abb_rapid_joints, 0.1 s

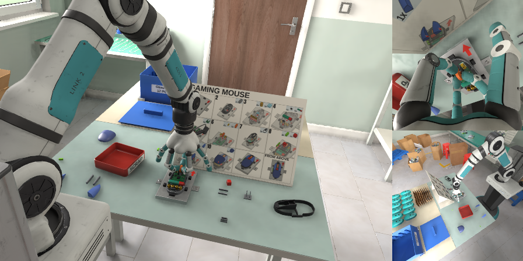R joints 18 37 107 0 37 161, 550 -158 40, -1 0 -100, -100 -2 1, 13, tips 0 -12 132, 90 -29 145, 10 12 132, -10 11 132, -89 -29 145. Torso joints 686. Base. Camera -242 -345 659, 85 16 -50, 22 -97 7
MoveAbsJ [18.0,36.7,106.5,0.2,37.1,160.9], vmax, fine, tool0;
g_MoveTo 13.0;
Set_thumb [0.0,-12.5,131.8];
Set_index [89.6,-28.8,145.0];
Set_middle [10.2,11.9,131.9];
Set_ring [-10.4,11.4,131.8];
Set_little [-89.4,-29.1,145.2];
Set_torso [685.7];
Set_base [0.0,0.0,0.0];

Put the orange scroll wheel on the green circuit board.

MoveAbsJ [18.1,36.8,106.5,0.2,37.1,160.8], vmax, fine, tool0;
g_MoveTo 0.2;
Set_thumb [0.0,-11.4,131.4];
Set_index [90.0,-29.1,144.7];
Set_middle [7.2,11.9,130.9];
Set_ring [-7.4,10.4,129.7];
Set_little [-89.2,-28.9,145.3];
Set_base [0.0,-0.3,0.0];
